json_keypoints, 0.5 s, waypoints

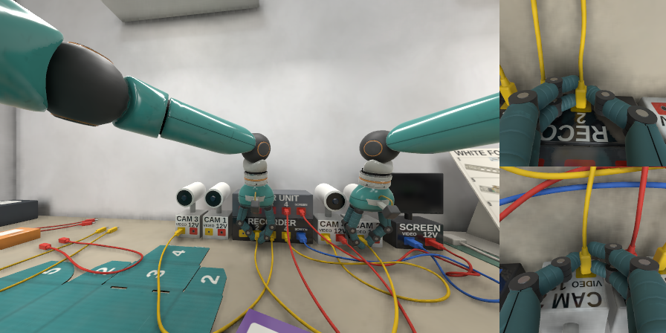R 643 -227 877, 23 0 -97, 0 100 0, 5, tips 0 -9 144, 12 13 146, -12 14 146. L 641 46 877, 20 1 -98, 0 100 1, 4, tips 0 10 145, 12 -11 146, -12 -12 146. Base. Head 7 0. Camera 194 11 1063, 99 12 0, 12 -99 0
{"right": {"points": [615.8, -226.8, 993.8, 643.2, -239.1, 877.0, 643.1, -213.9, 877.0], "thumb": [0.0, -8.9, 144.2], "index": [11.5, 12.6, 146.2], "middle": [-11.5, 14.1, 146.0]}, "left": {"points": [616.7, 45.2, 994.7, 640.7, 58.2, 877.2, 640.8, 33.8, 877.1], "thumb": [0.0, 9.9, 144.5], "index": [11.5, -11.0, 146.2], "middle": [-11.5, -12.3, 146.2]}, "base": [0.0, 0.0, 0.000], "head": [0.119, 0.001]}

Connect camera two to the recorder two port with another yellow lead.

{"right": {"points": [611.0, -225.3, 1001.1, 638.6, -234.8, 884.3, 638.4, -214.8, 884.3], "thumb": [0.0, -10.1, 144.3], "index": [11.5, 13.7, 146.2], "middle": [-11.5, 15.1, 146.1]}, "left": {"points": [613.4, 46.1, 1000.6, 638.0, 56.9, 883.2, 638.2, 36.9, 883.1], "thumb": [0.0, 10.8, 144.4], "index": [11.5, -12.2, 146.3], "middle": [-11.5, -13.7, 146.5]}, "base": [-0.5, 0.0, 0.000]}
